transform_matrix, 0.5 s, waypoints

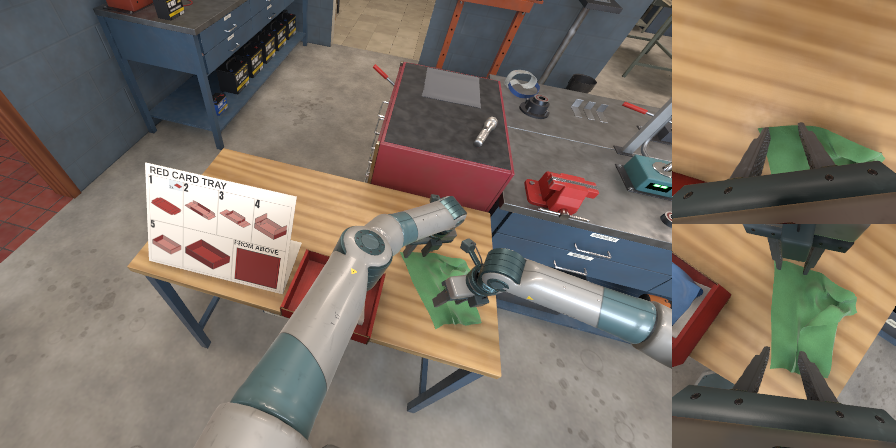R 628 -71 879, 18 9 -98, 44 -90 0, 52. L 805 23 815, 16 7 -98, 41 -91 0, 52. Base. Camera 167 178 1650, 62 12 -78, 29 -95 8
right matrix: 0.880 0.441 0.176 0.628 0.431 -0.898 0.091 -0.071 0.198 -0.004 -0.980 0.879; gripper: 0.052
left matrix: 0.899 0.408 0.161 0.805 0.401 -0.913 0.072 0.023 0.176 -0.001 -0.984 0.815; gripper: 0.052
base: 0.000 0.000 0.000

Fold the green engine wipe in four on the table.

right matrix: 0.847 0.503 0.171 0.608 0.494 -0.864 0.100 -0.089 0.198 0.000 -0.980 0.833
left matrix: 0.887 0.437 0.147 0.795 0.431 -0.899 0.070 0.026 0.163 0.001 -0.987 0.819
